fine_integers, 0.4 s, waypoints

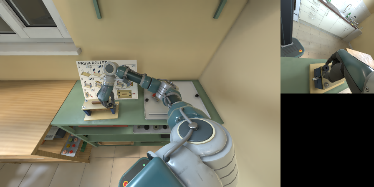R 483 -109 126, -1 -2 -100, -36 93 -2, 12, tips 15 28 124, 15 66 126, 6 43 74, -10 40 66, -21 39 60. Base. Head -39 50. Camera 115 -51 619, 50 -40 -77, -63 -78 0
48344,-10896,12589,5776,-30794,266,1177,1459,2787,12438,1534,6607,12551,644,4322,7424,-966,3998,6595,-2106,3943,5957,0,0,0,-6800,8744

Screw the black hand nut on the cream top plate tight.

48173,-10767,12442,-8013,-30331,263,0,1552,3746,12187,1625,5368,12258,652,4326,6892,-961,3997,6066,-2024,4050,5537,7,12,-3,-6793,8742
